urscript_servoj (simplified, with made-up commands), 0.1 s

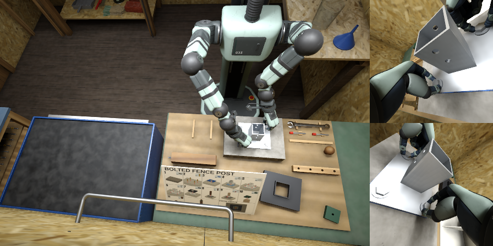R joints 116 10 38 85 6 -18 -65, 552 5 94, 0 -1 -100, 40 92 -1, 5, tips 12 26 104, 13 51 104, 6 37 55, -8 34 50. L joints 133 -6 36 121 53 7 55, 457 125 93, -1 0 -100, -84 -55 0, 4, tips 13 -27 104, 13 -51 104, 5 -37 58, -8 -34 52. Torso joints 708. Base. Camera 889 -161 1136, -38 -12 -92, -10 99 -9
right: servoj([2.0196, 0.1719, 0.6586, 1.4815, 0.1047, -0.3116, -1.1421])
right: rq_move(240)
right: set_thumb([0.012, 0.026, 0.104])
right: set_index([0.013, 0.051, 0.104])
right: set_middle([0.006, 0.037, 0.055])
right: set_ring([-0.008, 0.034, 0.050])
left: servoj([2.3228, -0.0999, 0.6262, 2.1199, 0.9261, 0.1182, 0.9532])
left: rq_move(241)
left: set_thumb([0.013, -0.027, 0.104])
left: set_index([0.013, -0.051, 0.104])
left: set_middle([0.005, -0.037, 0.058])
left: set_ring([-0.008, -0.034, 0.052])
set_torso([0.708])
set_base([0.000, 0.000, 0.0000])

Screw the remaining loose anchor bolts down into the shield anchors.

right: servoj([2.0590, 0.1541, 0.7337, 1.6278, 0.3362, 0.0210, -0.7420])
right: rq_move(255)
right: set_thumb([0.014, 0.041, 0.099])
right: set_index([0.015, 0.038, 0.099])
right: set_middle([0.006, 0.037, 0.054])
right: set_ring([-0.008, 0.034, 0.049])
left: servoj([2.3675, 0.0499, 0.5229, 2.2299, 0.6607, 0.3856, 0.4369])
left: rq_move(255)
left: set_thumb([0.015, -0.043, 0.099])
left: set_index([0.015, -0.039, 0.100])
left: set_middle([0.005, -0.037, 0.056])
left: set_ring([-0.008, -0.034, 0.050])
set_base([0.000, 0.000, -0.0004])
